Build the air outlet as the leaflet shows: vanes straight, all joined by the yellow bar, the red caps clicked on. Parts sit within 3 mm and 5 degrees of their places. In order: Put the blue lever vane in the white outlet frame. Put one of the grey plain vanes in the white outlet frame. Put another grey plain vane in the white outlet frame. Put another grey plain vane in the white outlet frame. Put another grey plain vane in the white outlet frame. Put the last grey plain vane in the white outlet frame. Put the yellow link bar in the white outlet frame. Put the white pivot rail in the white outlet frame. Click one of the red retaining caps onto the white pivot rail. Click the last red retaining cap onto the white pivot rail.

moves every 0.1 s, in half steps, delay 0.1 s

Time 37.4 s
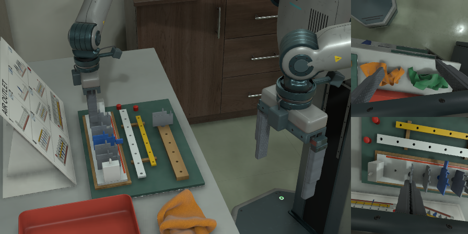C535 R437721567500600500525500403002e462624643 L551672449500600500552500415128e634582444

R503518502
R503516502500500500518e499506489
R502512501
hold
hold
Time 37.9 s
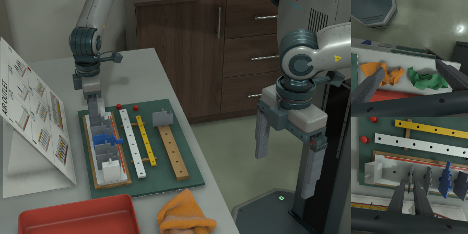C535 R438725567500600500525500403020e462625642 L551672449500600500552500415128e634582444

hold
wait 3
R502478501
R503454502
R510420503
R522398507
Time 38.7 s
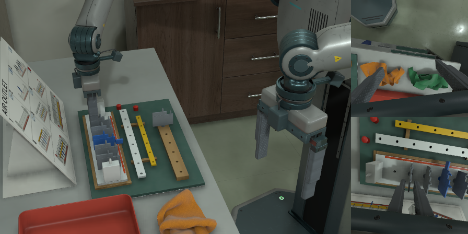C535 R438722567500600500525500403020e462624643 L551672449500600500552500415128e634582444

R544402509
R569424513e512450524
R595464518
R614498520
R625520521
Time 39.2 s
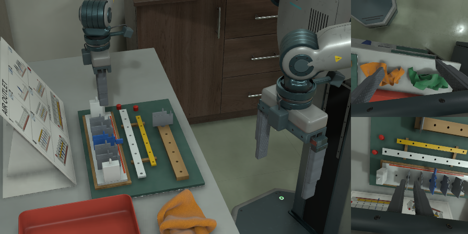C535 R448705568499600500525500403020e464614649 L551672449500600500552500415128e634582444

R630528522e501500511
R630530522e500500503
R624532523e499504492
R601534517e496510489
R573532514e494518488
